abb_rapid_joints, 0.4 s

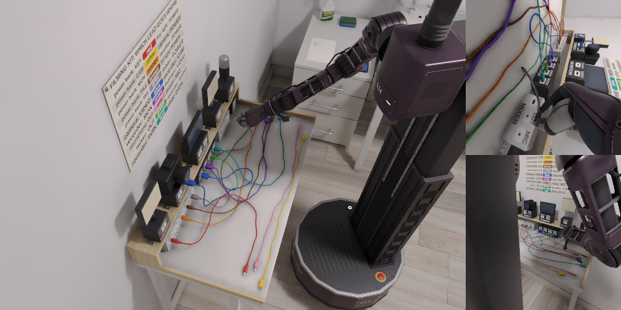R joints -8 35 -16 92 -20 -23 -7, 463 -320 866, 53 -61 -59, 75 66 0, 2, tips 12 29 104, 13 51 106, 6 36 57, -8 34 52, -16 29 49. Torso joints 825. Base. Camera 717 762 2048, -12 -61 -78, -98 20 0
MoveAbsJ [-7.9,34.7,-16.4,92.0,-20.4,-23.5,-6.7], vmax, fine, tool0;
g_MoveTo 2.3;
Set_thumb [12.5,28.8,104.1];
Set_index [13.0,51.2,105.9];
Set_middle [5.6,36.3,57.4];
Set_ring [-7.8,33.6,52.2];
Set_little [-15.8,29.5,49.0];
Set_torso [824.6];
Set_base [0.0,0.0,0.0];

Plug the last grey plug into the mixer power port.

MoveAbsJ [4.2,42.8,-33.4,81.1,-11.9,-6.5,-9.4], vmax, fine, tool0;
g_MoveTo 0.0;
Set_thumb [15.6,51.0,94.9];
Set_index [17.0,29.5,96.7];
Set_middle [5.5,36.2,57.2];
Set_ring [-7.9,33.7,51.9];
Set_little [-15.3,29.4,49.0];
